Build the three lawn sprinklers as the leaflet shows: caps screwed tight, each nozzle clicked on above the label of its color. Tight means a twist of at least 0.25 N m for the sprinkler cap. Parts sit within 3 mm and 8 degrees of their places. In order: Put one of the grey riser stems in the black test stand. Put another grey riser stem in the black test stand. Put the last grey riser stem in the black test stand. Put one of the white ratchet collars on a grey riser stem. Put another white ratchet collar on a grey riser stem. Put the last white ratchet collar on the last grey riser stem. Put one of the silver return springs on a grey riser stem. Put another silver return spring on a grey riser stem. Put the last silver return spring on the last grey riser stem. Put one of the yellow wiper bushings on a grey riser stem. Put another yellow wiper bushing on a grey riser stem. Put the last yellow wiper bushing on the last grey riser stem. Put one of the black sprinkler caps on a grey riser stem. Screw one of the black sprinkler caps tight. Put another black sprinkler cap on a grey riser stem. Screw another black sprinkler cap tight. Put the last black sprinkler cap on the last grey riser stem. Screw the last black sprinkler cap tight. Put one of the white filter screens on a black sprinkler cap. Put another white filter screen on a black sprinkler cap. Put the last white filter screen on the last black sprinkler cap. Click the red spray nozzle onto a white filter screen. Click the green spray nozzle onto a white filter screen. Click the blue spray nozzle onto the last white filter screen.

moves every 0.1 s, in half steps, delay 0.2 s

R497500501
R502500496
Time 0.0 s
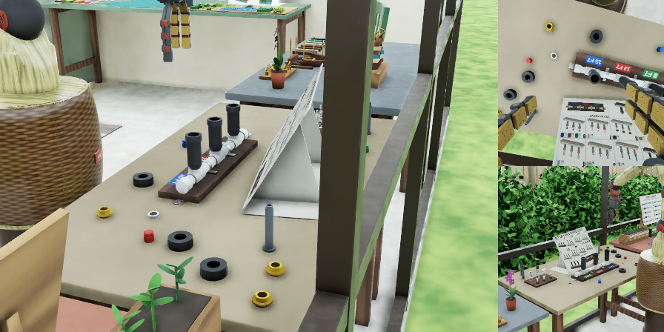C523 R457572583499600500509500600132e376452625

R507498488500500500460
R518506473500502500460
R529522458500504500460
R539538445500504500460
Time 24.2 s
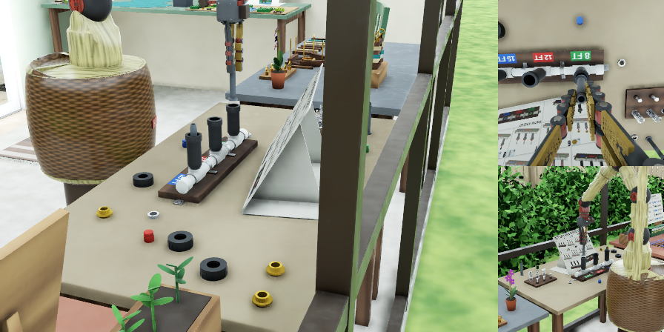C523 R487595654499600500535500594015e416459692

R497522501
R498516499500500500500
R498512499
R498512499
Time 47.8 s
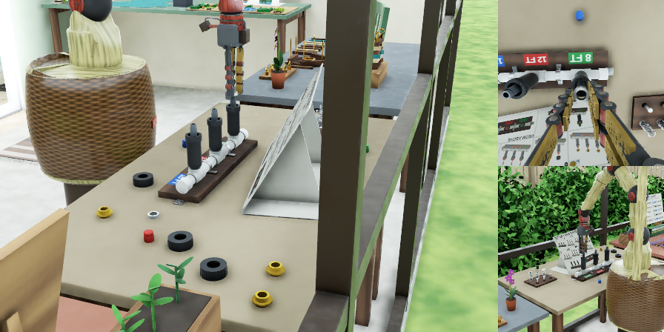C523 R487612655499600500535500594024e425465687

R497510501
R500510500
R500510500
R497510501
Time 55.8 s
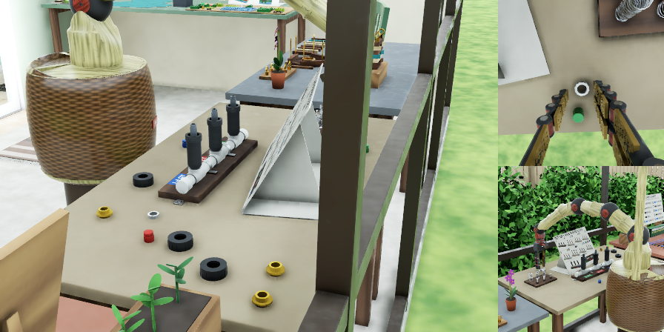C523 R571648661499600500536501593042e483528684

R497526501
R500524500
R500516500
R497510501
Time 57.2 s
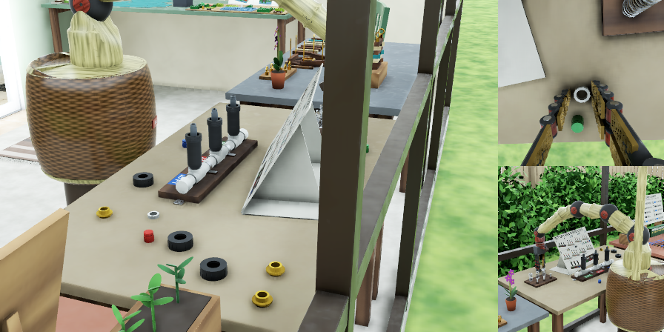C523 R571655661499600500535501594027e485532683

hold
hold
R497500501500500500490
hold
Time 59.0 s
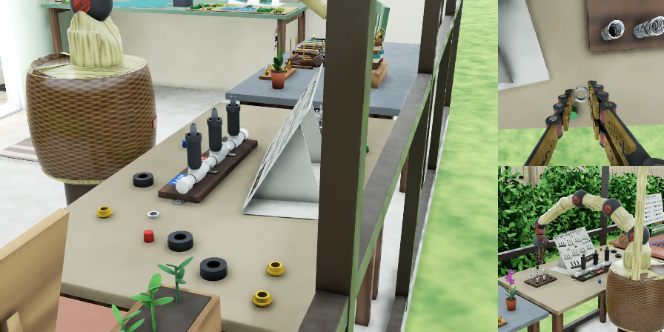C523 R563631670500600499535501594024e475507689

R421422516
R412430502
R406438490
R402450475
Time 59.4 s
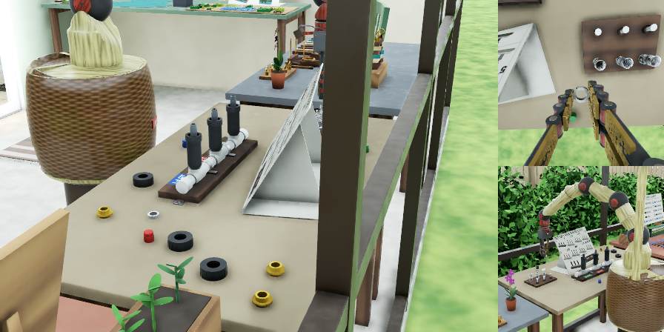C523 R547613674500600499535501594024e461487693

R403458463
R404470450
R404476444
R405484438
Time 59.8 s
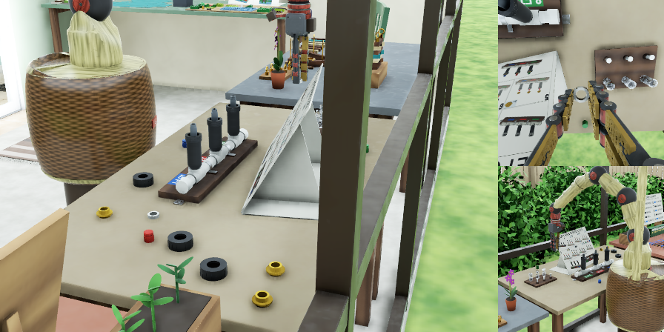C523 R529605668500600500535500594024e445474691

R407490432
R410498427
R410502425
R413506424
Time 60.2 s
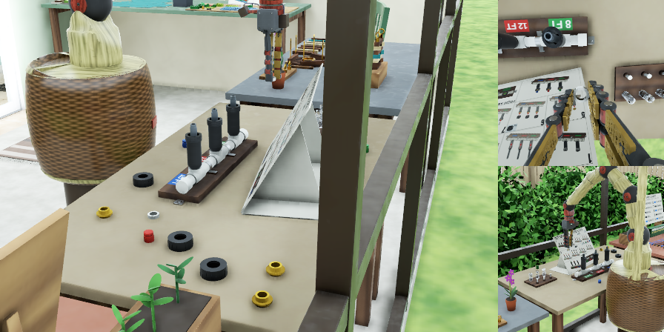C523 R510601655500600500535500594024e432468687

R413510424
R415516424
R417518425
R428520434
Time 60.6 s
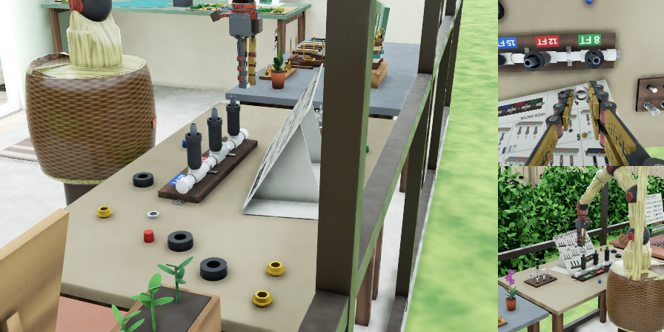C523 R491602639500600501535499594024e423466681

R441520449
R459518463
R475514478
R487508490
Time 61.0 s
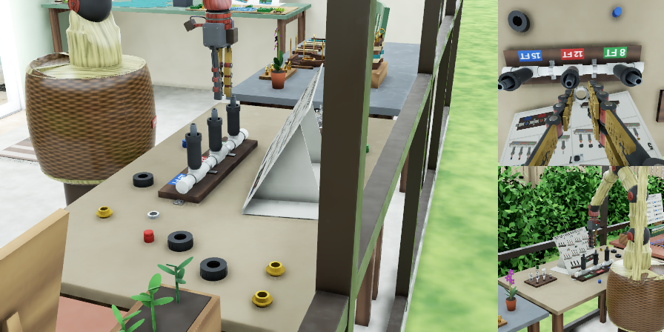C523 R478606627500600501535499594024e420466676

R494504498
hold
hold
hold
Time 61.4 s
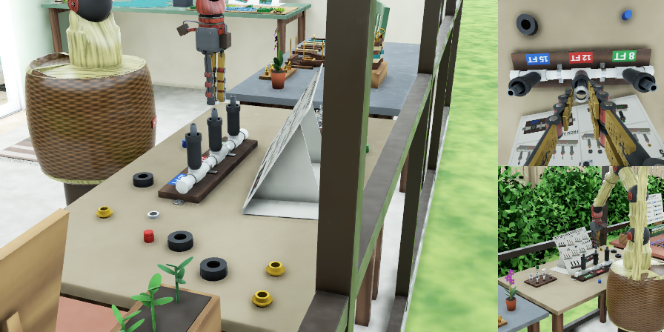C523 R475608624499600500535500594024e420467675

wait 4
R498510504
R498520504
R498520504
R499514502
R499512502
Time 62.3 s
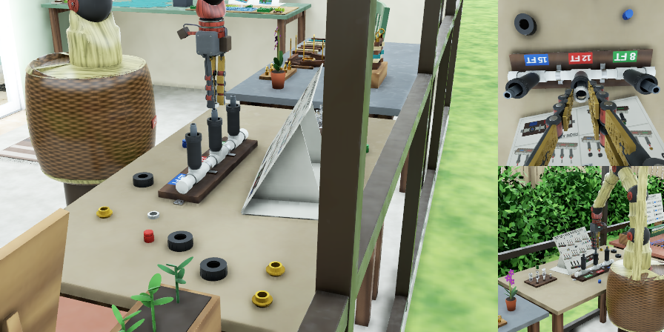C523 R475611625499600500535500594024e421468674

R497512501
R497510501
R499508502
R499510502
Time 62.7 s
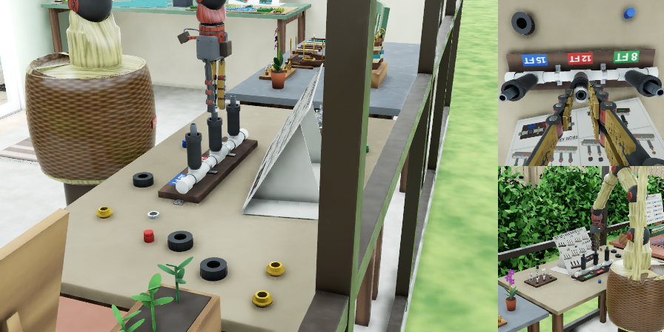C523 R475613625499600500535500594024e422469673

R499510502
hold
hold
hold
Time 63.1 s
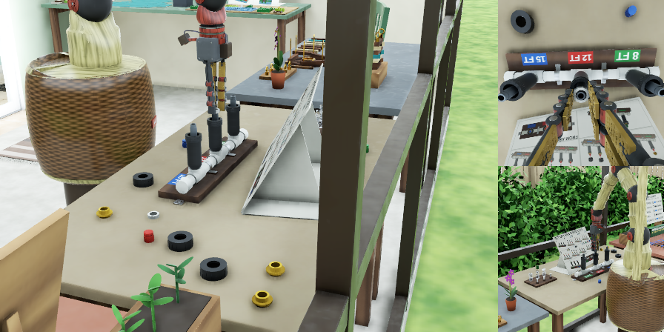C523 R476614625499600500535500594024e422469673

R495504502
R494498504
R497494503
R499494502
hold
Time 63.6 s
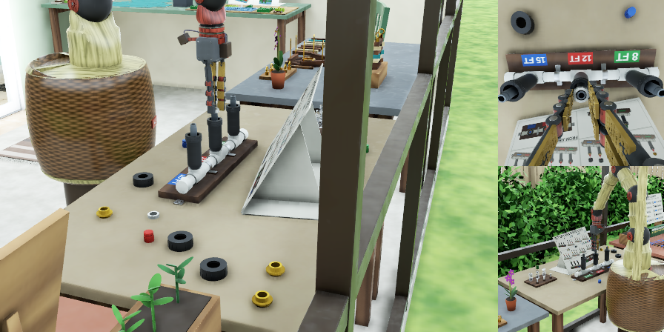C523 R475613625499600500535500594024e422469673

R497504501
R497508501
R497508501
R499508502
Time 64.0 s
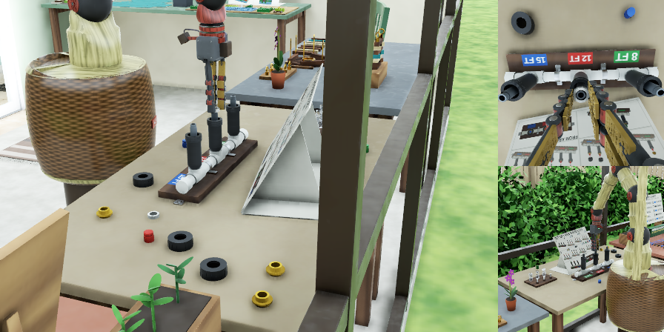C523 R475614625499600500535500594024e422469673

R499508502
hold
hold
hold
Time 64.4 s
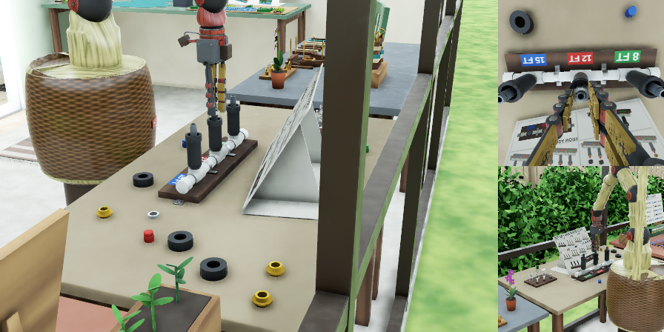C523 R476615625499600500535500594024e423470672

R497508501
R497516501
R497518501
R497514501
R497508501
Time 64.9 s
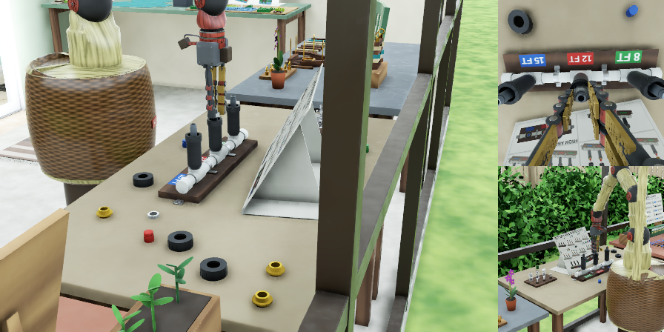C523 R475617625499600500535500594024e424471671

hold
hold
R499500502500500500515
hold
hold
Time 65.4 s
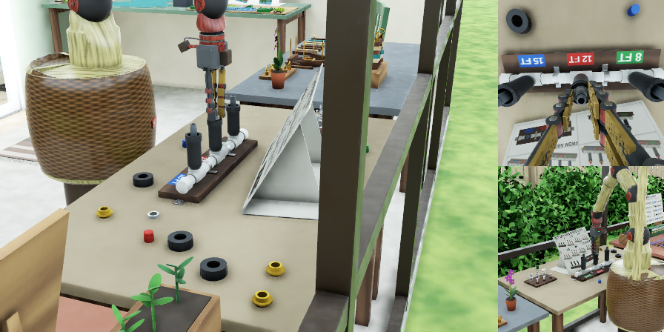C523 R475618625499600500535500594024e424471671

hold
hold
hold
hold
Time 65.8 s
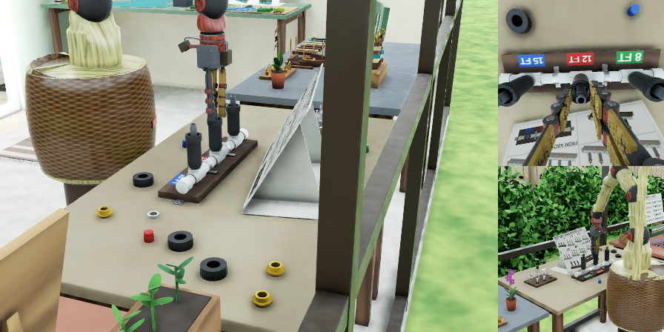C523 R475618625499600500535500594039e424471671

hold
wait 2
R497488501
R497470501
R496450500
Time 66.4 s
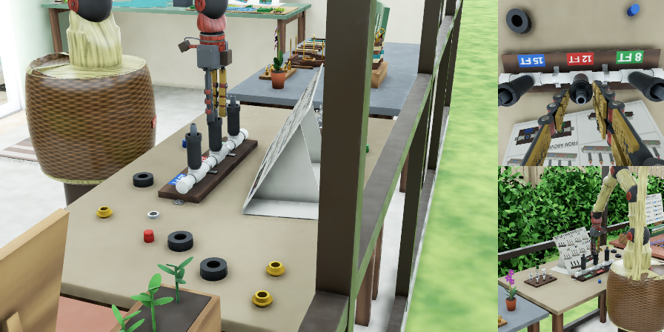C523 R475617625499600500535500594039e424471671

R489438495500500500503
R465442476
R437458460
R421482447
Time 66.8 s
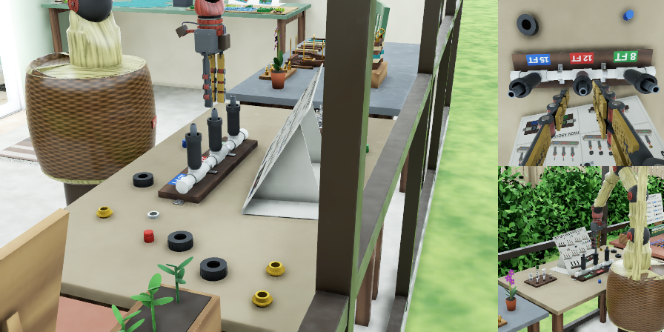C523 R472605622499600500535500594039e417465675

R420502438
R423520430
R429530426
R438538421
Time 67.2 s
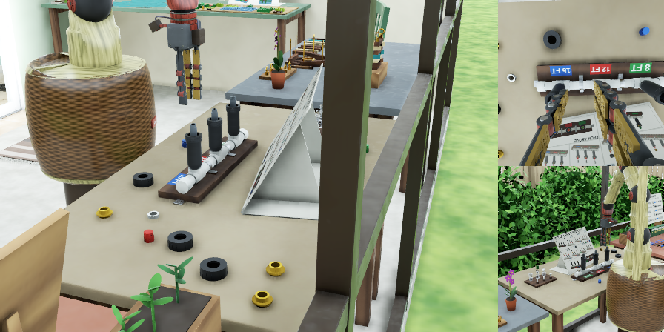C523 R454605607500600501535499594042e410465671

R447544421
R459550417
R469554415
R478558414
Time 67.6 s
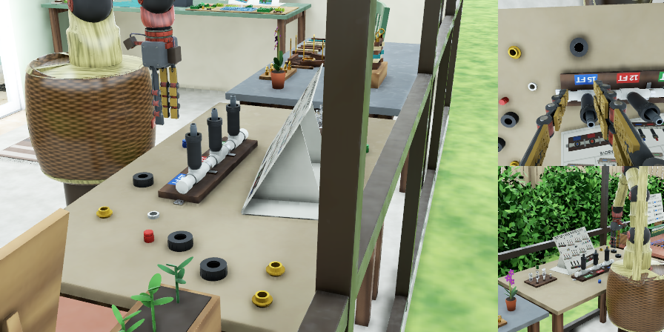C523 R445613592500600502535499594042e409471657

R484558415
R490562415
R498566419
R500574424
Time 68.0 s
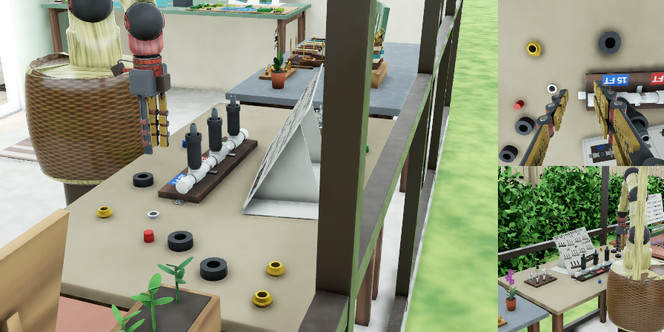C523 R442625573499600502535499594042e412483641

R502578434
R502574451
R502562466
R501548483
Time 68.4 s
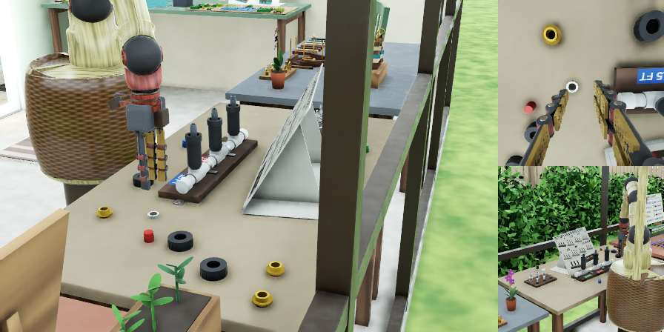C523 R442641559499600502535498594042e414499628

R501534494
R500518500
hold
hold
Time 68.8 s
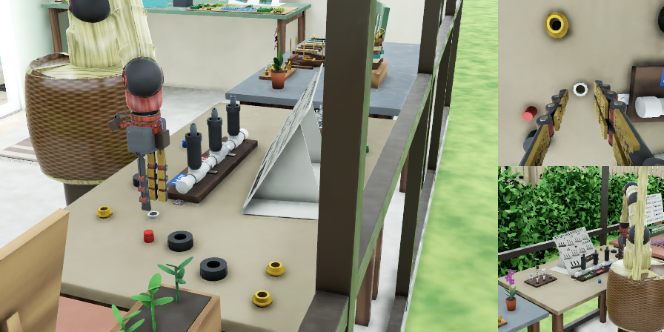C523 R442648556499600501535499594042e415505625

hold
R497510501
R498520499
R498526499
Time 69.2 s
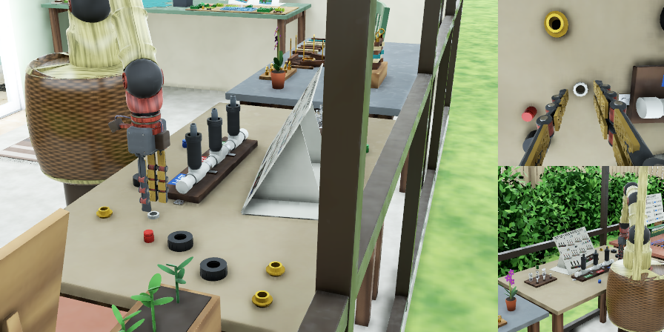C523 R442650556499600501535500594042e416505624

R497524501
R497520503
R499512502
hold
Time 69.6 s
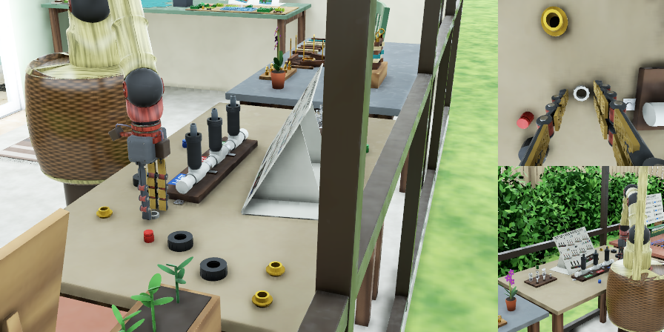C523 R442654556499600501535500594042e416509623

R499502502
R497500501500500500475
hold
R499500502
hold
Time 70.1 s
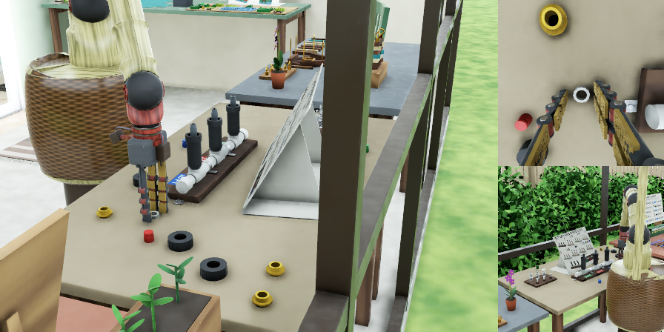C523 R442655556499600501535499594042e416509622

hold
hold
hold
hold
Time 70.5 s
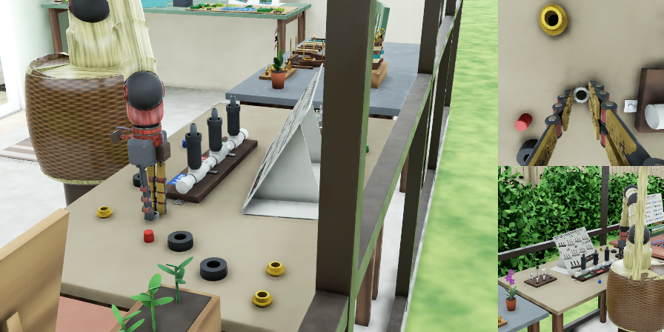C523 R442655556499600501535500594024e416509622

hold
R497500501498500499490
hold
hold
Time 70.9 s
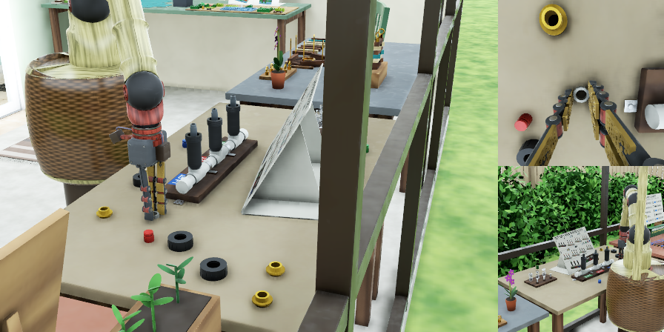C523 R442655556499600501535500594024e416509623

hold
hold
hold
hold
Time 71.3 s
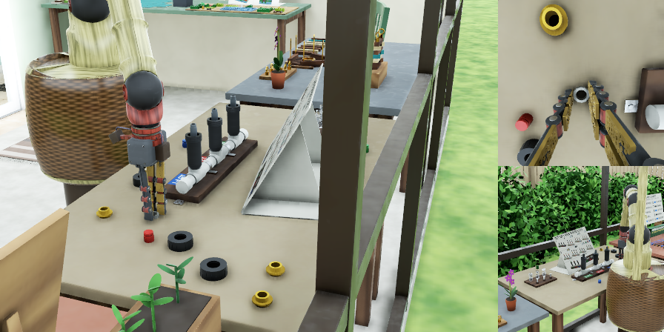C523 R442655556499600500535500594024e416509623

R498486504
R498470504
R500450504
R501438509
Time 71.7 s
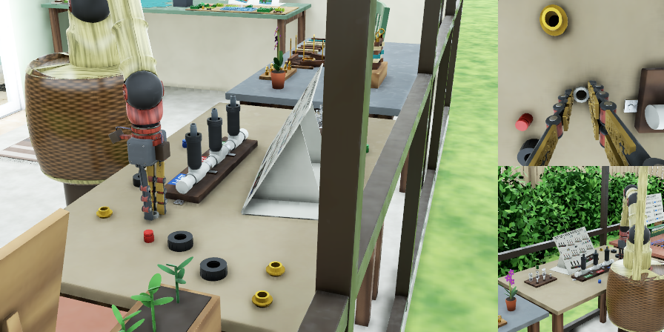C523 R442653556499600500535500594024e416507624

R507420514
R510412522
R515410530
R520414539
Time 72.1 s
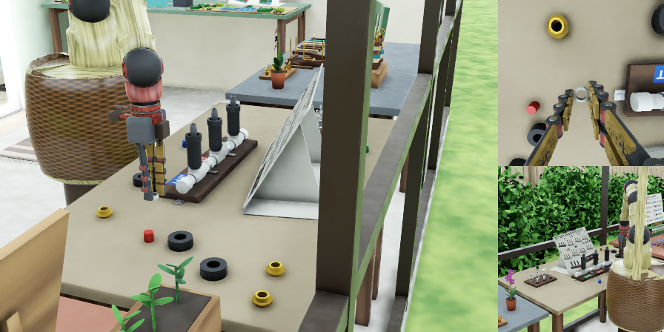C523 R443638558500600500535501594024e414495631

R526420550
R529428558
R534438567
R538446573
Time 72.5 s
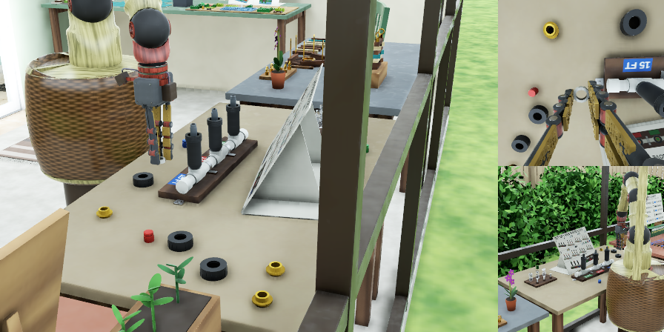C523 R448620567499600499535501594024e414483642

R540458580
R542468581
R537482572
R531492559
